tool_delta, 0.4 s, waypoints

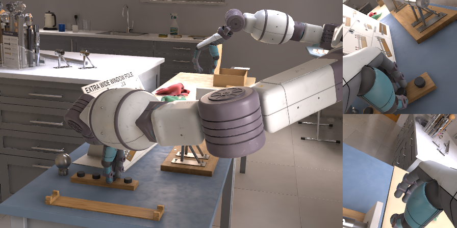R 165 300 1951, 0 100 0, -91 0 42, 36, tips 21 29 153, 34 86 155, 9 86 155. L -160 507 1196, 1 100 6, -24 6 -97, 17, tips 21 -39 153, 34 -75 155, 9 -76 154. Base. Camera 533, 1 26 97, 100 -3 0

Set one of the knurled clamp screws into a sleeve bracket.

R500500500500500500499t500501500i500500500m500500500 L500500494500500500485t500496499i499503499m500502499 B500500500
